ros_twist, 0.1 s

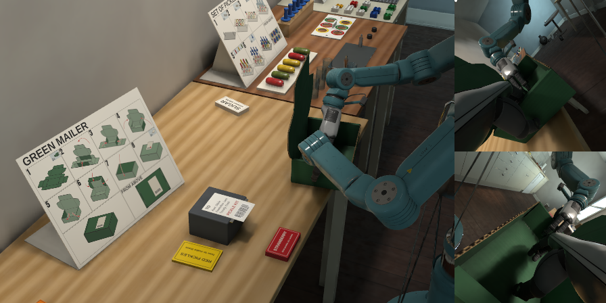R 460 -14 868, 14 2 -99, -12 99 1, 62, tips 15 9 125, 21 88 125, 4 85 125. L 442 137 886, 15 -12 -98, -15 98 -15, 19, tips 16 -36 122, 21 -69 125, 4 -70 125. Base. Camera 68 1526 1912, 35 -75 -55, -91 -42 0

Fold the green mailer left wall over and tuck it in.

right_twist: {linear: {x: 0.000, y: 0.000, z: 0.000}, angular: {x: 0.00, y: 0.00, z: 0.00}}
right_gripper: {position: 0.067}
right_thumb: {thumb_x: 0.000, thumb_y: 0.000, thumb_z: 0.000}
right_index: {index_x: 0.000, index_y: 0.000, index_z: 0.000}
right_middle: {middle_x: 0.000, middle_y: 0.000, middle_z: 0.000}
left_twist: {linear: {x: 0.000, y: 0.000, z: 0.000}, angular: {x: 0.00, y: 0.00, z: 0.00}}
left_gripper: {position: 0.004}
left_thumb: {thumb_x: 0.000, thumb_y: 0.000, thumb_z: 0.000}
left_index: {index_x: -0.002, index_y: 0.014, index_z: -0.003}
left_middle: {middle_x: 0.000, middle_y: 0.009, middle_z: 0.001}
cmd_vel: {linear: {x: 0.000, y: 0.000}, angular: {z: 0.00}}
